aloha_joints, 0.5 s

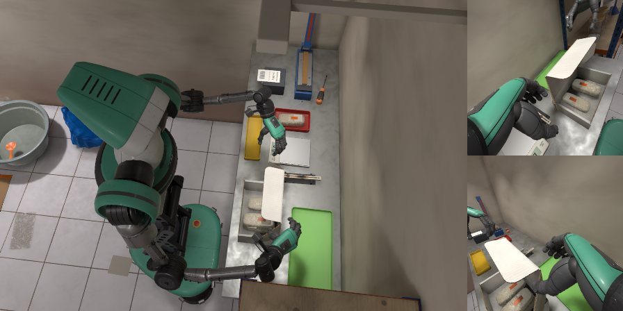R joints 22 25 -4 93 79 -75 -6, 499 -139 291, -17 69 -71, 88 43 21, 62, tips 15 8 125, 21 86 126, 4 85 125, -12 86 122, -28 88 110. L joints 15 31 -1 110 65 -89 -7, 434 196 267, -19 -28 -94, -82 57 -1, 62, tips 14 -9 125, 21 -85 125, 4 -85 125, -13 -85 121, -28 -88 109. Torso joints 454. Base. Camera 384 -639 1687, -5 48 -87, 99 10 0
[0.264, 0.540, -0.020, 1.919, 1.128, -1.561, -0.130, 0.64, 0.014, -0.009, 0.125, 0.021, -0.085, 0.125, 0.004, -0.085, 0.125, -0.013, -0.085, 0.121, -0.028, -0.088, 0.109, 0.377, 0.433, -0.064, 1.631, 1.387, -1.315, -0.103, 0.65, 0.015, 0.008, 0.125, 0.021, 0.086, 0.126, 0.004, 0.085, 0.125, -0.012, 0.086, 0.122, -0.028, 0.088, 0.110, 0.454, 0.000, 0.000, 0.000]

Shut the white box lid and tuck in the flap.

[0.357, 0.338, 0.027, 1.460, 1.386, -1.384, -0.613, 0.64, 0.015, -0.009, 0.125, 0.021, -0.086, 0.125, 0.004, -0.085, 0.125, -0.013, -0.086, 0.121, -0.028, -0.088, 0.109, 0.352, 0.424, -0.063, 1.463, 1.469, -1.310, -0.582, 0.65, 0.015, 0.008, 0.125, 0.021, 0.086, 0.126, 0.004, 0.086, 0.125, -0.012, 0.085, 0.122, -0.028, 0.087, 0.109, 0.454, 0.000, 0.000, 0.000]
